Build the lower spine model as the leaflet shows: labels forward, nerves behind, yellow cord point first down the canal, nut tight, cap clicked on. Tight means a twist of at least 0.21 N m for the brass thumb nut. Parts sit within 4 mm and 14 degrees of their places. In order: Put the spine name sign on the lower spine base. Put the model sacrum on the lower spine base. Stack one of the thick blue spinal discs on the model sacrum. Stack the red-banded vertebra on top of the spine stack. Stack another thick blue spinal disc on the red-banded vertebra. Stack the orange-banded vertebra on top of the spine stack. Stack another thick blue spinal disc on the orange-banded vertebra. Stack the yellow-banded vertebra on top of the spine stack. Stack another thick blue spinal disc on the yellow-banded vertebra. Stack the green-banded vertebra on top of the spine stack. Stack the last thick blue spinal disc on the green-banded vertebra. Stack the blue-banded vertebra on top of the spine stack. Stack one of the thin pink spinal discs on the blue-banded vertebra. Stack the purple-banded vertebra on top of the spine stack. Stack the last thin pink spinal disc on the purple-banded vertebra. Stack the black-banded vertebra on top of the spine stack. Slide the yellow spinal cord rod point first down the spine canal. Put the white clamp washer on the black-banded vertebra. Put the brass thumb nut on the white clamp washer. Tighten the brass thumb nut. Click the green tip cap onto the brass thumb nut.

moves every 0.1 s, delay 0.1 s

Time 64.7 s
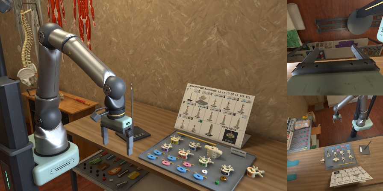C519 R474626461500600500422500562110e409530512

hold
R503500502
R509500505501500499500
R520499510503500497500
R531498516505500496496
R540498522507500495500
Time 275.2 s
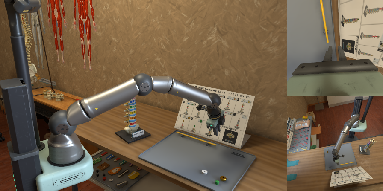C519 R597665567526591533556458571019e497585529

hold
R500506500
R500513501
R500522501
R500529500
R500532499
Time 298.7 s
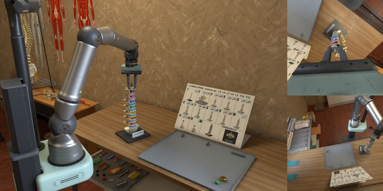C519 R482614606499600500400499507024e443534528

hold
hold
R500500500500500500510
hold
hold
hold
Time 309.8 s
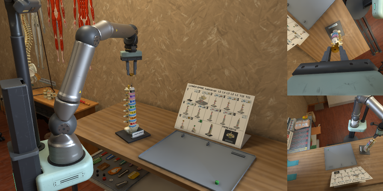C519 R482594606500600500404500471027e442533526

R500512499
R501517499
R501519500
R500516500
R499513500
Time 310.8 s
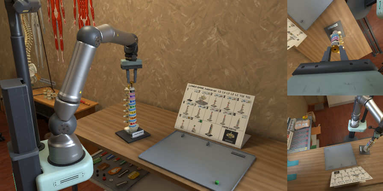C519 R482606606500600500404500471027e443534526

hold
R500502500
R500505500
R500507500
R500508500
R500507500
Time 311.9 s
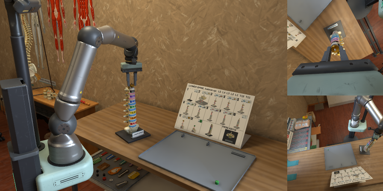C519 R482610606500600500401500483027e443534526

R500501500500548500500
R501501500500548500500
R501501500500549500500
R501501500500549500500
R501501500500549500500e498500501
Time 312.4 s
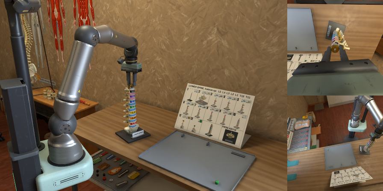C519 R482610606500600500422500562027e440533528

R501501500500549500500
R501501500500549500500
R501501500500549500500
R501501500500549500500
R501501500500549500500
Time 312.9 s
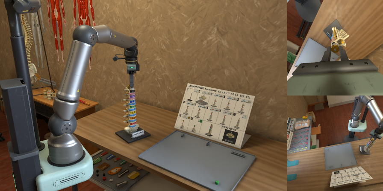C519 R482610606500600500513500599027e438533530

R501501500500549500500
R501501500500549500500
R501500500500549500500
R501500500500549500500
R501500500500549500500
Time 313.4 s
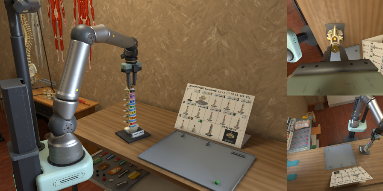C519 R482610606500600500583500556027e436533531

R501500500500549500500
R501500500500549500500
R501500500500545500500
R501500500500528500500
R501500500500510500500
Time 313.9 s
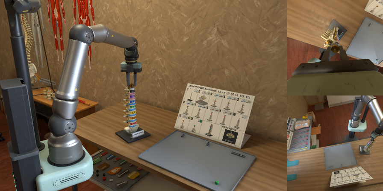C519 R482610606500600500596500473027e434533532

hold
hold
R501500500500500500510
R501500500500500500508
R500500500500496500500
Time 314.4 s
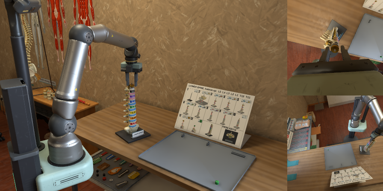C519 R482610606500600500595500469035e434533532

R499500500500477500500
R500500500500458500500
R500500500500450500500
R500500500500449500500e506500495
R499500500500449500500
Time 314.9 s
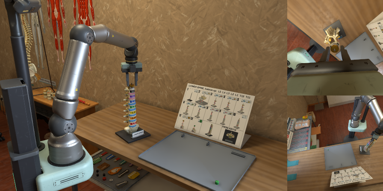C519 R482610606500600500595500531035e434533532

R500501499500449500500
R499501500500448500500
R500500500500448500500
R501500500500449500500
R500500500500449500500
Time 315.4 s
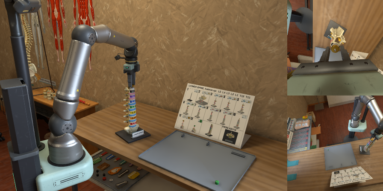C519 R482610606500600500527500596035e437533530

R500500500500449500500
R500500500500449500500
R500500500500449500500
R500500500499448500500e509502496
R500500500499449500500
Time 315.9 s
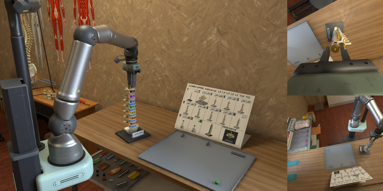C519 R482610606500600500428500569035e440533528

R500500500500449500500
R499500500500449500500
R500500500500449500500
R501500500500449500500
R500500500500448500500
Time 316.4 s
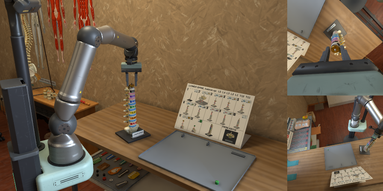C519 R482610606500600500401500488035e443534527

R500500500500448500500
R500500500500449500500
R500500500500449500500e512504494
R500500500500449500500
R501500500500449500500
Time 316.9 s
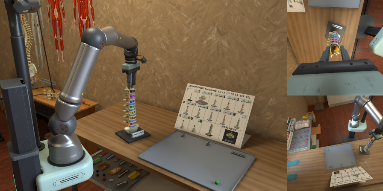C519 R482610606500600500464500407035e449536523

R500500500500449500500
R500500500500449500500
R500501500500449500500
R500501500500449500500e519508492
R500500500500452500500
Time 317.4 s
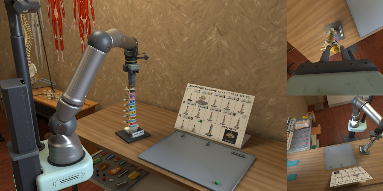C519 R482610606500600500550500413035e455538521

R500500500500470500500
hold
hold
hold
R500500500500500500465
hold
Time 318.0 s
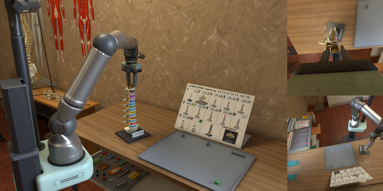C519 R482610606500600500577500437035e460540519

hold
hold
R500500500500512500500
R500500500500533500500
R500500500500547500500
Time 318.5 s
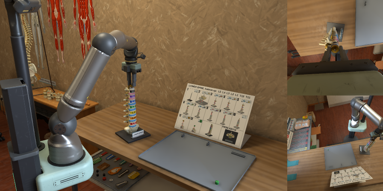C519 R482610606500600500568500426026e459540519

R500500500500551500500
R500500500500551500500
R500500500500551500500
R500500500500552500500
R500500500500552500500
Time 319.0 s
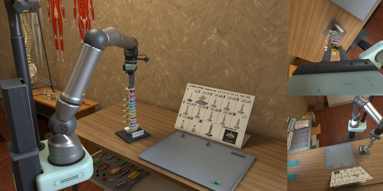C519 R482610606500600500477500403026e450536523

R500500500500551500500
R500500500500551500500
R500499500500551500500
R500499500500552500500
R501499500500552500500
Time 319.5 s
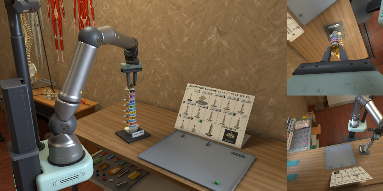C519 R482611606500600500406500466026e444534526

R501499500500551500500
R501499500500551500500e496499502
R501499500500552500500
R501499500500552500500
R501499500500551500500
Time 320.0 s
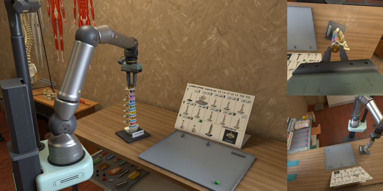C519 R482611606500600500420500560026e441533528

R501499500500552500500
R501499500500552500500
R501499500500551500500
R501499500500551500500
R501499500500552500500
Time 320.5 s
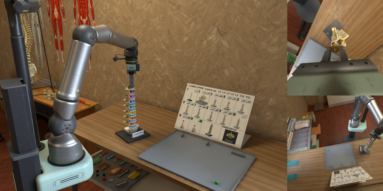C519 R482611606499600500506500600026e438533530

R501499500500552500500
R501499500500552500500
R501499500500552500500
R501499500500551500500
R501499499500551500500
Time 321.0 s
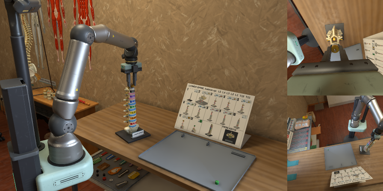C519 R482611606500600501587500550026e435532531

R501499499500552500500
R501499499499552500500e500500501
R501499499499540500500
R501499499500519500500
hold
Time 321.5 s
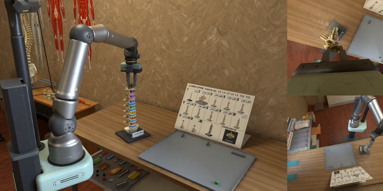C519 R482611606500600500595500468026e434532532

hold
R501499500500499500510
R501499500500499500509
R500500500500496500500
R499500500500478500500
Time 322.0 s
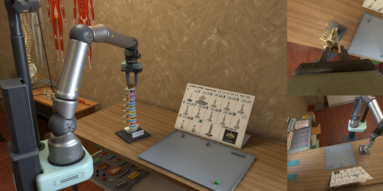C519 R483610606500600500595500468035e434532532

R499500499500459500500
R500500500500450500500
R500500500500448500500
R500500500500449500500
R500500500500449500500
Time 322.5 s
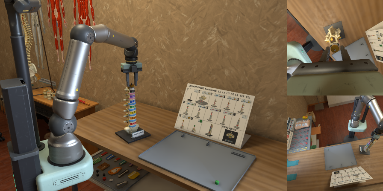C519 R482610606500600500588500547035e435532531

R500500500500449500500
R500500500500449500500
R499500500500449500500
R500500500500448500500
R500501500500448500500
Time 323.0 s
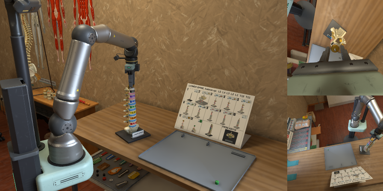C519 R482610606500600501510500599035e437533530

R500500500500449500500e508502496
R500500500500449500500
R501500500500449500500
R500500500500449500500
R499500500500449500500
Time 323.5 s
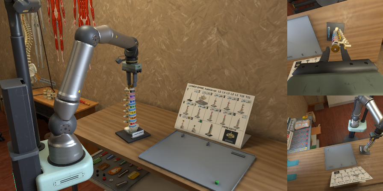C519 R482610606499600500423499564035e440533528

R500500500500449499500
R500500500500448499500
R500500500500448500500
R500500500500449500500
R500500500500449500500e511503495
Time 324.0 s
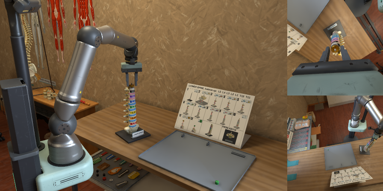C519 R482610606500600500404500471035e443534526

R500500500500449500500
R501500500500449500500
R500500500500449500500
R499500500500449500500
R500501500500449500500
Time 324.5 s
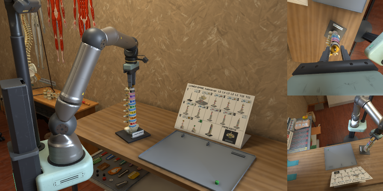C519 R482610606500600500471500404035e449535524

R500500500500449500500
R500500500500448500500e517507493
R500500500500448500500
R500500500500453500500
R500500500500471500500
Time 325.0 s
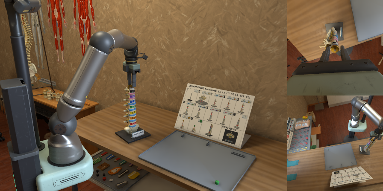C519 R482610606500600500569500428035e458540520

R500500500500490500500
hold
R500500500
R500500500500500500465
hold
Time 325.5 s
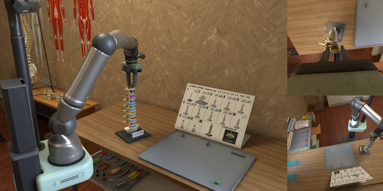C519 R482610606500600500576500435033e459540520

hold
hold
R500500500500504500500
R500500499500522500500
R500500499500541500500
R500500500500549500500
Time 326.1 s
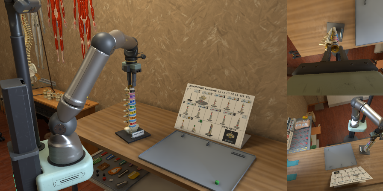C519 R482610606500600500566500424026e458539520

R500500500500551500500
R500500500500551500500
R500500500500551500500
R500500500500551500500
R500500500500551500500
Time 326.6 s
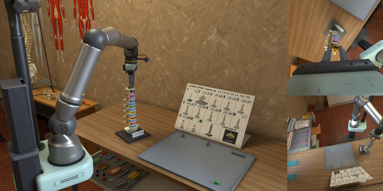C519 R482610606500600500476500403026e449536524

R500500500500551500500
R500500500500551500500
R500500500500550500500
R500500500500550500500
R500500500500551500500
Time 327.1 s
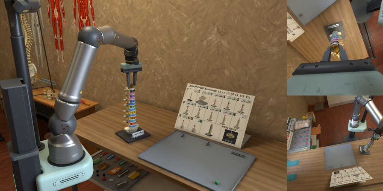C519 R482610606500600500403500475026e443534527

R501500500500551500500
R501500500500551500500e498500502
R501500500500551500500
R501500500500551500500
R501500500500551500500
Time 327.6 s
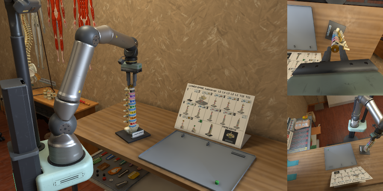C519 R482610606500600500419500558026e441533528

R501500500500550500500
R501500500500550500500
R501500500500551500500
R501500500500551500500
R501500500500551500500
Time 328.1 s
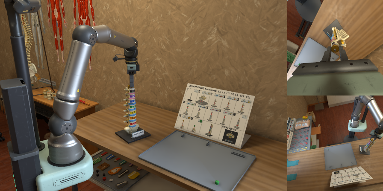C519 R482610606500600500503500600026e438533530

R501500500500551500500
R501500500500551500500
R501500500500551500500
R501500500500551500500
R501499500500551500500
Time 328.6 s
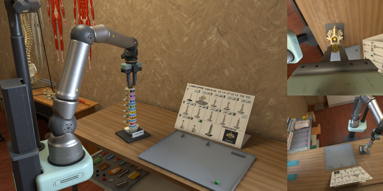C519 R482611606500600500584500554026e435533531

R501499499500551500500
R501499499500547500500
R501499499500529500500
R501499500500510500500
hold
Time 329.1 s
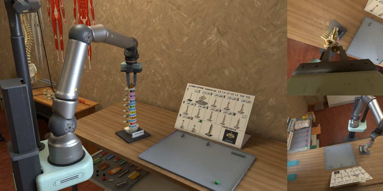C519 R482611606500600500597500474026e433532532

hold
R501499499500499500510
R501499499500499500509
hold
hold
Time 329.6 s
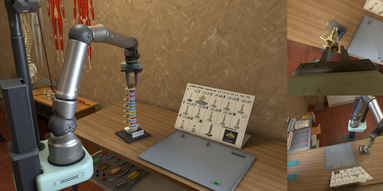C519 R483610606500600501596500473035e433532532

R499500501500496500500
R499500500500478500500
R500501500500459500500
R500500500500451500500e507500497
R500500500500450500500
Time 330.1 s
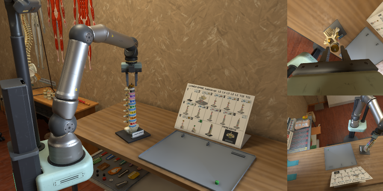C519 R482610606500600500599500515035e434532532

R500500500500449500500
R500500500500449500500
R500500500500449500500
R500500500500449500500
R500500500500450500500
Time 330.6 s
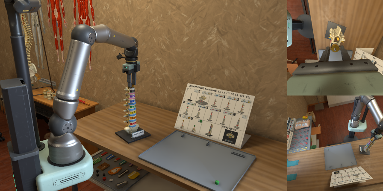C519 R482610606500600500534500594035e437533530

R500500500500450500500
R500501500500449500500
R500501500500449500500
R500500500500449500500
R500499500500449500500e507502496
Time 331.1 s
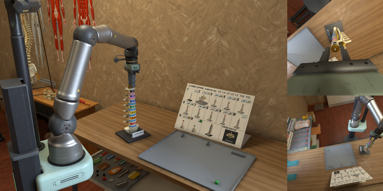C519 R482611606499600500450500587035e439533529

R500500500500449500500
R500500500500450500500
R500500500500450500500
R500500500500449500500
R500500500500449500500
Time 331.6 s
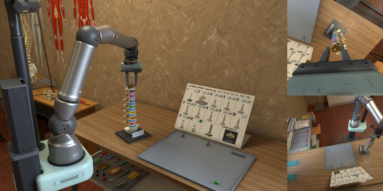C519 R482610606499600500400500507035e442534527

R500500500500449499500
R500500500500449500500e510502494
R500500500500450500500
R501500500500450500500
R499500500500449500500
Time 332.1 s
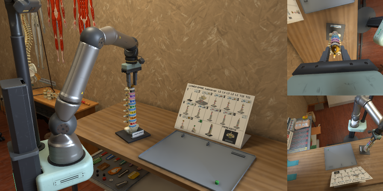C519 R482610606500600500438500422035e446535525

R500500500500449500500
R501501500500449500500
R500500500500450500500e515506493
R500500500500450500500
R500500500500449500500
